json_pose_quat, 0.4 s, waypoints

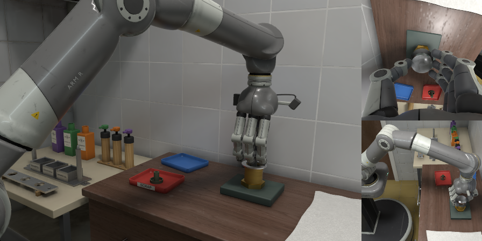R 676 -188 117, 0 1 -100, -99 -12 0, 48, tips 0 -37 176, 30 31 177, 0 35 179, -30 31 177. Base. Camera -94 -497 369, 80 57 -20, 58 -81 1
{"arm": {"position": [0.676, -0.188, 0.117], "rotation": [0.002, -0.748, 0.664, 0.002], "gripper": 0.048, "thumb": [0.000, -0.037, 0.176], "index": [0.030, 0.031, 0.177], "middle": [0.000, 0.035, 0.179], "ring": [-0.030, 0.031, 0.177]}, "base": [0.000, 0.000, 0.000]}

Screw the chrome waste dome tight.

{"arm": {"position": [0.675, -0.189, 0.117], "rotation": [0.002, -0.603, 0.798, 0.001], "gripper": 0.057, "thumb": [0.000, -0.041, 0.176], "index": [0.030, 0.036, 0.177], "middle": [0.000, 0.040, 0.179], "ring": [-0.030, 0.036, 0.177]}}
